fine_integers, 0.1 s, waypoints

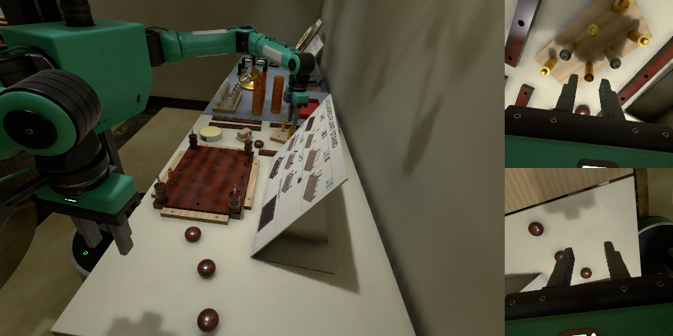R 567 -456 188, 0 0 -100, -99 -17 0, 43. L 668 298 97, 0 0 -100, 62 -79 0, 31. Base. Camera 844 -610 514, -28 76 -58, 93 37 5
56720,-45589,18847,-23988,20243,-23,4288,66770,29775,9704,29668,10262,-77,3087,0,0,0

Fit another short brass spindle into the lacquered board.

56749,-45658,18777,-24118,20159,-6,4288,66770,29775,6204,29574,10434,25,3087,-5,6,2
